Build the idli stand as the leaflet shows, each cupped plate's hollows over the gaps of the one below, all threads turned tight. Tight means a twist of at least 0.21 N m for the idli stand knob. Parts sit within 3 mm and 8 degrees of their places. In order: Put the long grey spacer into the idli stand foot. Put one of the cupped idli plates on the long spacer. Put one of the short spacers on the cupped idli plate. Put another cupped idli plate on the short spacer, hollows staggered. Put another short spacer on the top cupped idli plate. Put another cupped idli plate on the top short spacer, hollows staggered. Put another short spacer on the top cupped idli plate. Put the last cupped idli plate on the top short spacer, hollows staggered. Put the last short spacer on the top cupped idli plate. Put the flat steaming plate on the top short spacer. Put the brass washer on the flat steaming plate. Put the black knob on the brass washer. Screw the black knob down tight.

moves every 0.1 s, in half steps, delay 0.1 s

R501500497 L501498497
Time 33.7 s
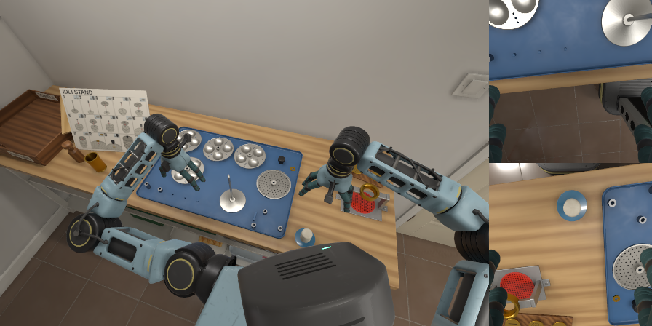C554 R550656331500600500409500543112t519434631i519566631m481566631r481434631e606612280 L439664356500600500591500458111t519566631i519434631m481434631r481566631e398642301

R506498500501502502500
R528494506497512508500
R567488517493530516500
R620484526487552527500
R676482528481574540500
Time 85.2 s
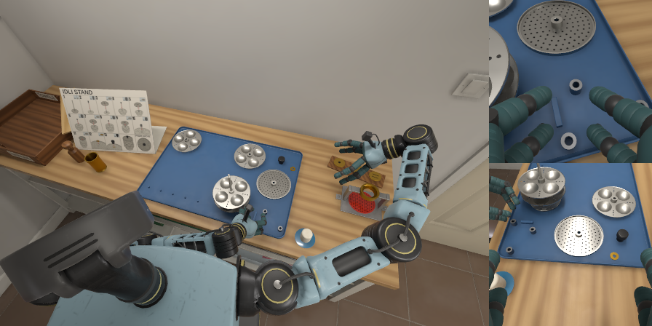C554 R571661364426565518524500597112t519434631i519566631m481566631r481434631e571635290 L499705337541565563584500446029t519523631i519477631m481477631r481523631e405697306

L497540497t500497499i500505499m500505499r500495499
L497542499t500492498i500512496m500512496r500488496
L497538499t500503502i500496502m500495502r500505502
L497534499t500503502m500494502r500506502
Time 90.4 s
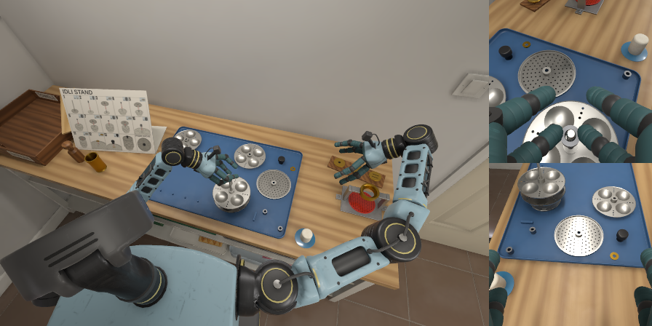C554 R571661364426565518524500597112t519434631i519566631m481566631r481434631e571635290 L479675364575566506508500400024t519520631i519480631m481486630r481514630e385682327

L497584497
L497564497
L497546499
L497528499
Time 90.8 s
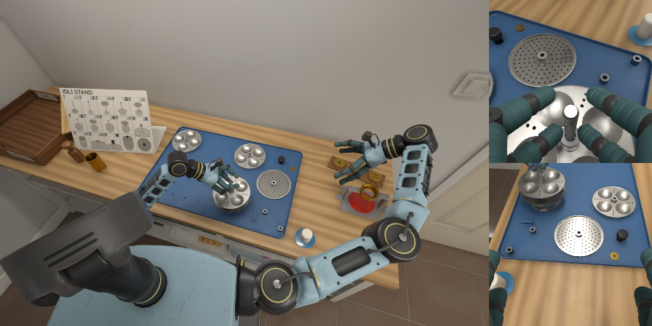C554 R571661364426565518524500597112t519434631i519566631m481566631r481434631e571635290 L479690364575566506508500400024t519520631i519480631m481486630r481514630e382689320

hold
L499504496
hold
hold
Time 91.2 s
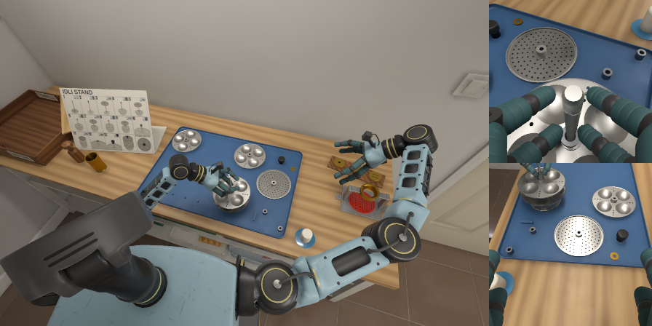C554 R571661364426565518524500597112t519434631i519566631m481566631r481434631e571635290 L479693364575566506508500400024t519520631i519480631m481486630r481514630e381689320

hold
Lm500490500r500510500
Lm500492498r500508498
hold
Lm500491500r500509500
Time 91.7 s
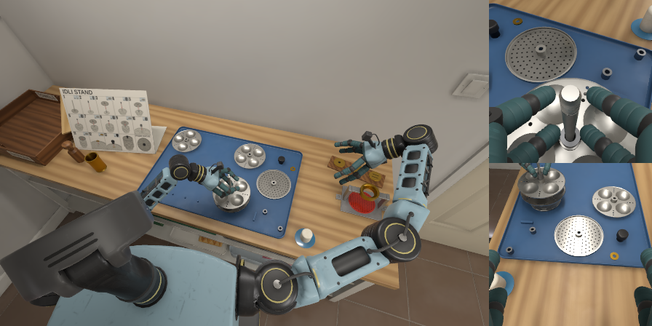C554 R571661364426565518524500597112t519434631i519566631m481566631r481434631e571635290 L479693364575566506508500400024t519520631i519480631m481482630r481518630e381689320

Lm500495502r500505502
Lm500497502r500503502
Lm500500501r500500501
Lm500501501r500499501
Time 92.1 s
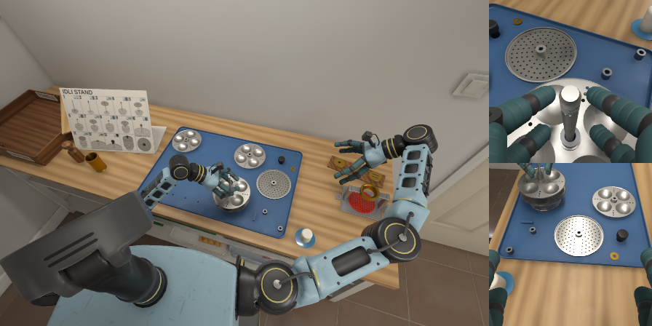C554 R571661364426565518524500597112t519434631i519566631m481566631r481434631e571635290 L479693364575566506508500400024t519520631i519480631m481475631r481525631e381689320

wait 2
L475484497t500505500i500495500m500499500r500501500
L447470497
L416458511502492499500
L395456533502484499500t500501500
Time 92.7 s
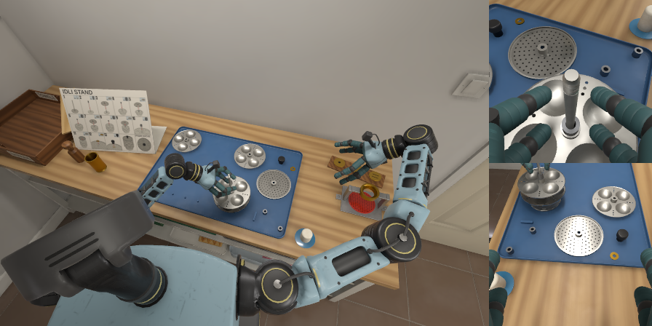C554 R571661364426565518524500597112t519434631i519566631m481566631r481434631e571635290 L472689364575566507509500400033t519525631i519476631m481475631r481525631e377689319

L393466566501470497500
L400480595499456498500
L410496617499448498500
L417504627501444497500
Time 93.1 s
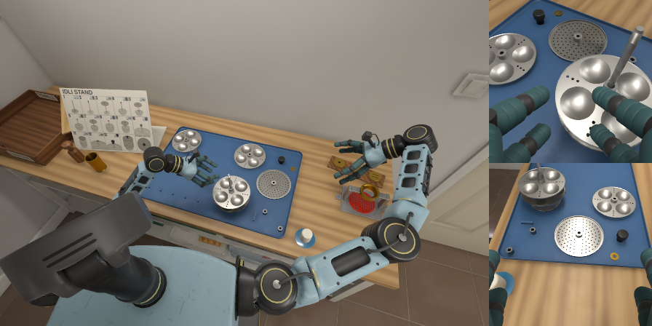C554 R571661364426565518524500597112t519434631i519566631m481566631r481434631e571635290 L456685379573565522530500404034t519525631i519475631m481475631r481525631e369687319

L421512632503442497500
L421518634503440497500
L421524632503438497500
L423528631504438499500
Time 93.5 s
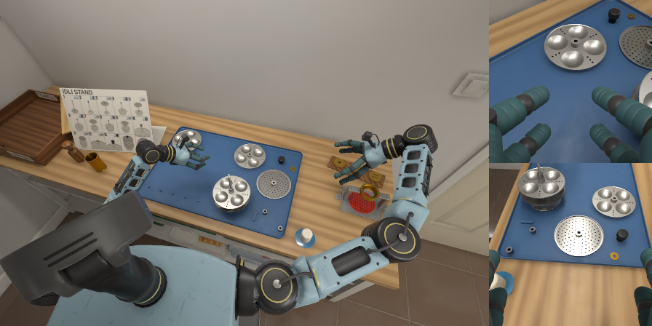C554 R571661364426565518524500597112t519434631i519566631m481566631r481434631e571635290 L445688399565564542555499417034t519525631i519475631m481475631r481525631e368686319

L422534629504438499500
L424536629504440499500
L424538629504440499500
L426540628504440500500
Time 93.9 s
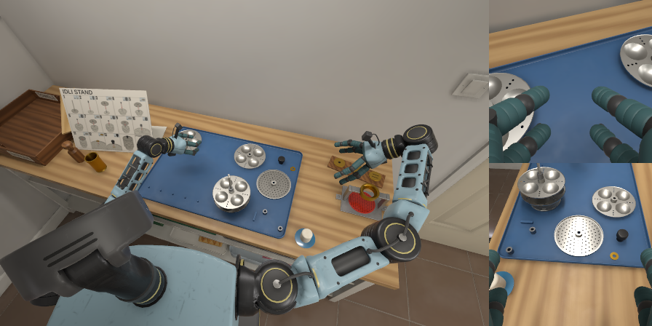C554 R571661364426565518524500597112t519434631i519566631m481566631r481434631e571635290 L433693421548562562580499440034t519525631i519475631m481475631r481525631e372685322

L428544623504440500500
L431544615504444500500
L443538595504452500500
L456530573504462500500
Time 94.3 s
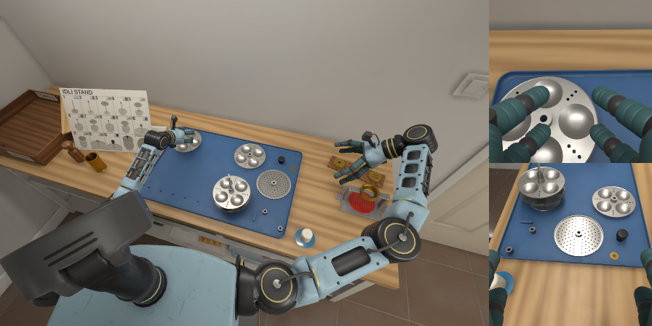C554 R571661364426565518524500597112t519434631i519566631m481566631r481434631e571635290 L421700443526561575595499468034t519525631i519475631m481475631r481525631e381680329

L474518544504476500500
L486508520
hold
L497498499501498502500
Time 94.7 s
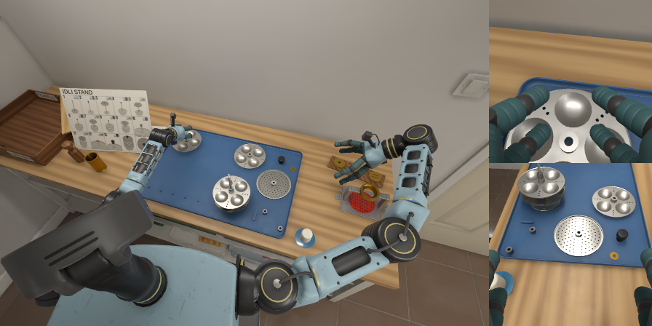C554 R571661364426565518524500597112t519434631i519566631m481566631r481434631e572635290 L416704451515560578598499481034t519525631i519475631m481475631r481525631e387674333

hold
hold
hold
L497514497
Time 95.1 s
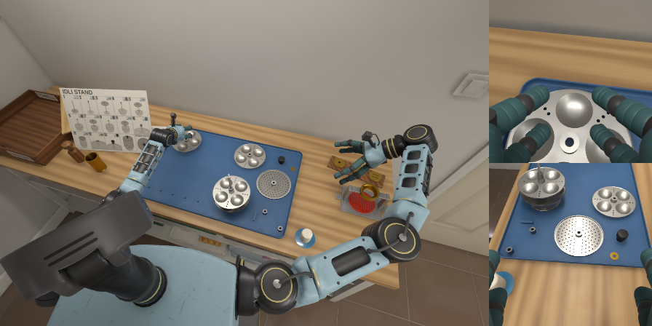C554 R571661364426565518524500597112t519434631i519566631m481566631r481434631e571635290 L416704451515560578598500482034t519525631i519475631m481475631r481525631e387674334

L497530497
L497540497
L499542496
L499538496
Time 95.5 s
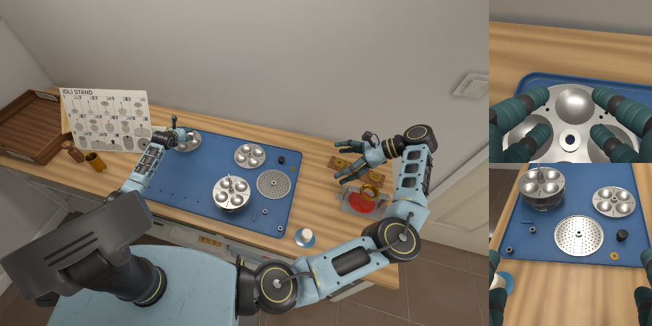C554 R571661364426565518524500597112t519434631i519566631m481566631r481434631e571635290 L416709451515560578598500482034t519525631i519475631m481475631r481525631e388674333

L499532496
L499520496
L499510496
hold
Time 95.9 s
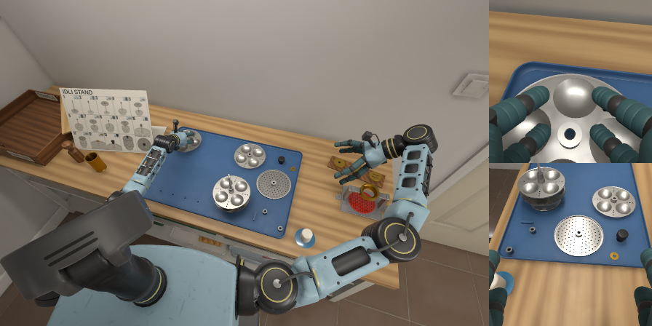C554 R571661364426565518524500597112t519434631i519566631m481566631r481434631e571635290 L416713451515560579598500482034t519525631i519475631m481475631r481525631e389674333

hold
hold
Lm500509500r500491500
Lm500516497r500484497
Lm500516496r500484496
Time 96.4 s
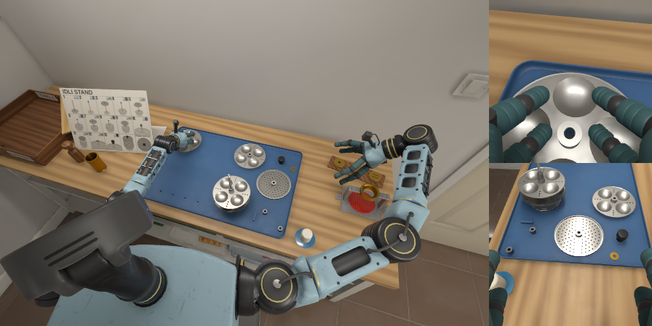C554 R571661364426565518524500597112t519434631i519566631m481566631r481434631e571635290 L416714451515560578598500482034t519525631i519475631m481481631r481520631e389674333

Lm500516495r500483494
Lm500517493r500483493
Lm500517493r500483493
hold
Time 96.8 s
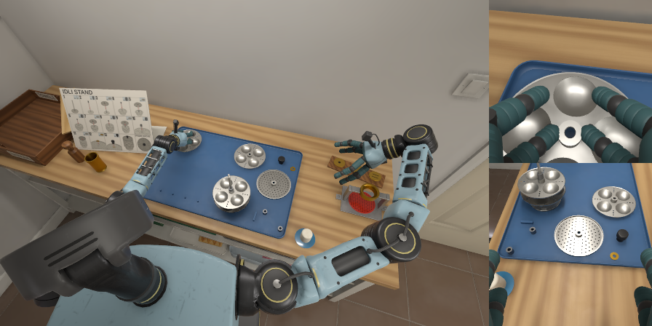C554 R571661364426565518524500597112t519434631i519566631m481566631r481434631e572635290 L416714451515560578598500482034t519525631i519475631m481484630r481516630e389674333

hold
hold
L499470496
L499438496e484492504
L506400487500506500500e473492502
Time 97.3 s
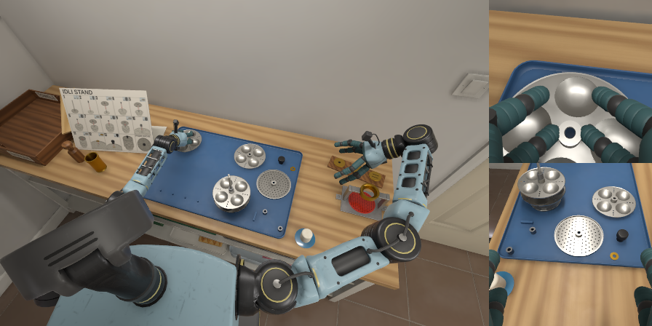C554 R571661364426565518524500597112t519434631i519566631m481566631r481434631e571635290 L416712451514560578598500482034t519525631i519475631m481484630r481516630e388674333

L513374473500512500500
L529366452500522500500
L543370434500532500500
L558382417500544500500
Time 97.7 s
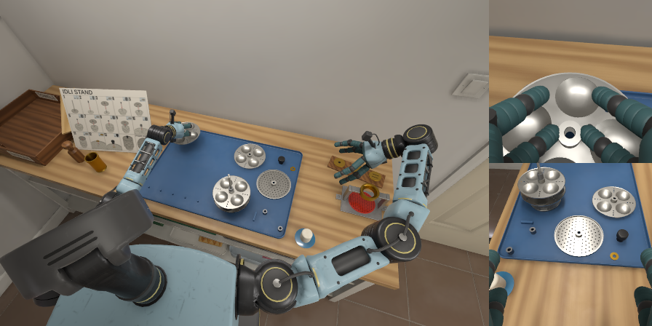C554 R571661364426565518524500597112t519434631i519566631m481566631r481434631e572635290 L420692446520560577597500474034t519525631i519475631m481484630r481516630e382675332

L565396404499552498500
L574412392499556498500e468506491
L580424385500560500500
L583436382500562500500
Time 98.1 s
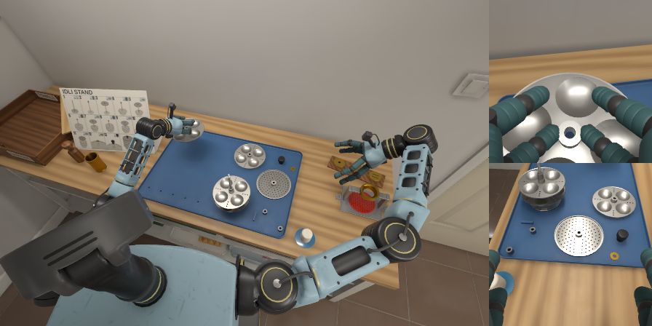C554 R571661364426565518523500597112t519434631i519566631m481566631r481434631e572635290 L429677433538560570588500452034t519525631i519475631m481484630r481516630e379676331

L586444378500564500500
L587452376499566498500
L588460373499566498500
L589468371499566498500
